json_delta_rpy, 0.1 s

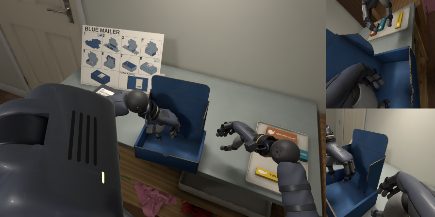R 538 -172 947, 0 56 -83, 81 48 33, 33, tips 15 22 124, 21 70 125, 4 71 125, -12 71 122, -28 74 109. L 512 24 900, 1 5 -100, -65 76 3, 33, tips 15 -23 124, 21 -71 126, 4 -71 125, -12 -72 122, -28 -74 109. Base. Camera -27 -184 1601, 67 28 -69, 40 -92 1

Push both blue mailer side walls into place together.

{"right": {"position": {"x": -5.5, "y": 1.6, "z": -1.4}, "rotation": {"roll": -3.5, "pitch": -3.0, "yaw": 4.4}, "grip": 0.31, "thumb": {"thumb_x": -0.2, "thumb_y": 3.1, "thumb_z": -0.3}, "index": {"index_x": -0.1, "index_y": -2.3, "index_z": 0.1}, "middle": {"middle_x": 0.0, "middle_y": -1.2, "middle_z": 0.1}}, "left": {"position": {"x": -3.1, "y": 8.7, "z": 2.5}, "rotation": {"roll": 0.5, "pitch": -2.0, "yaw": -3.3}}}
